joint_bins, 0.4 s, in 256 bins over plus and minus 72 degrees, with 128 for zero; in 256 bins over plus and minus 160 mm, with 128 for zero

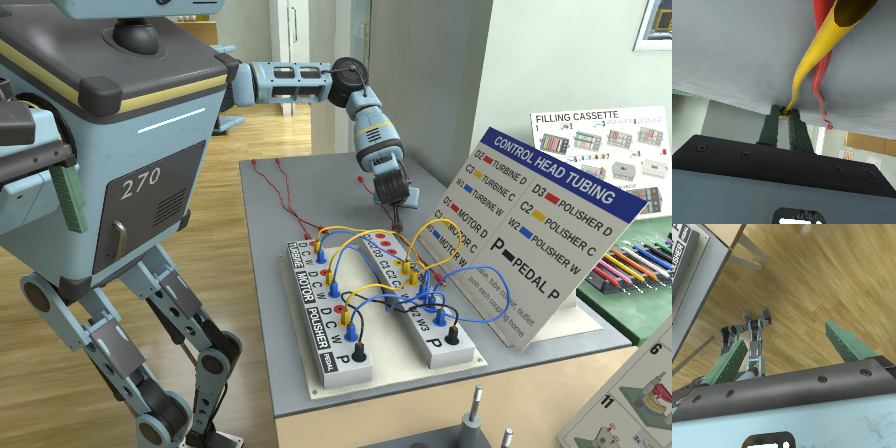R joints 162 85 -97 130 -61 115 -128, 299 -382 311, 0 0 -100, 0 -100 0, 110. L joints 120 45 -132 95 59 -99 -27, 476 484 15, -7 82 -56, -100 -8 0, 15. Torso joints 405. Base. Camera 707 -600 525, -32 82 -47, 93 37 1

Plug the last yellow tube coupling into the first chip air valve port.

128 128 128 128 128 128 128 255 134 132 131 133 131 125 125 0 128 128 128 128
